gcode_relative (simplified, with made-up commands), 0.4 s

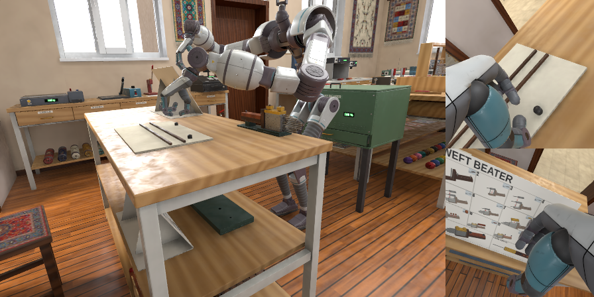R 597 -334 1094, -26 16 -95, 96 0 -27, 50, tips 21 23 153, 30 93 155, 6 93 155. L 855 231 871, -1 0 -100, -95 30 1, 11, tips 24 -35 133, 26 -78 135, 9 -54 92. Camera 1109 1272 1034, -39 -88 -29, -91 42 -4

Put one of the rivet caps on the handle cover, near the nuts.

T1 G91 G1 X0.0 Y-0.1 Z0.0 A0.0 B0.0 C0.0 S51.0
T2 G91 G1 X-1.6 Y-11.1 Z-12.7 A0.0 B0.0 C0.0 S9.5
T2 M100 (thumb) 0.0 -2.1 0.2
T2 M100 (index) 0.3 -1.3 0.3
